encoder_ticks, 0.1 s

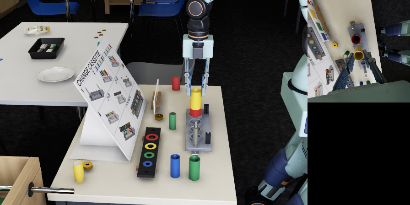R joints 13 17 -6 129 3 34 -111, 375 -114 945, 1 -1 -100, -100 0 -1, 34. Torso joints 387. Base. Camera 408 1173 1548, 8 -89 -45, -100 -8 -2
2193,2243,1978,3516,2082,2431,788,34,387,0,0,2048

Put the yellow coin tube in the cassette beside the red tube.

2197,2286,1990,3531,2094,2374,784,29,387,0,0,2048
